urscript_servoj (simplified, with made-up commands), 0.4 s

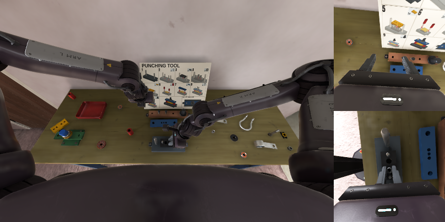R joints 93 34 -125 125 -39 -14 -99, 312 -22 56, 0 37 -93, 100 0 0, 15. L joints 116 29 -128 115 -55 -14 -9, 508 120 153, 42 0 -91, -1 -100 -1, 77. Torso joints 774. Base. Head 0 57. Camera 126 0 652, 54 0 -84, 0 -100 0
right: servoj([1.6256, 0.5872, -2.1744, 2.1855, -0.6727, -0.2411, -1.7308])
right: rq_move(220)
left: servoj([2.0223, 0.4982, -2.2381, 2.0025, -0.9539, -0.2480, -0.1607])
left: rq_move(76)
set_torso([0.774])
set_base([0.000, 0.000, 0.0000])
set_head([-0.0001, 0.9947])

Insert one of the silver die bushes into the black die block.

right: servoj([1.6274, 0.5811, -2.1726, 2.1844, -0.6798, -0.2407, -1.7227])
right: rq_move(185)
set_base([0.000, 0.000, 0.0001])
set_head([0.0020, 0.9923])
